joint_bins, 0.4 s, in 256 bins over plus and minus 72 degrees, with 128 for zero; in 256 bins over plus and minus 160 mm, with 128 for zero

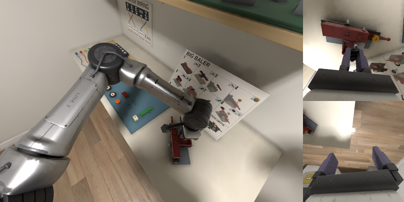R joints 143 72 -114 134 119 -99 61, 317 -317 318, 0 0 -100, 0 -100 0, 94. L joints 100 19 -108 107 96 -74 -151, 453 18 115, -1 1 -100, 83 56 0, 18. Torso joints 424. Base. Head 34 54. Camera 221 40 604, 49 33 -81, 55 -83 0

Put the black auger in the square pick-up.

128 128 128 128 128 128 128 255 124 124 125 125 124 131 129 0 128 128 128 128 128 128
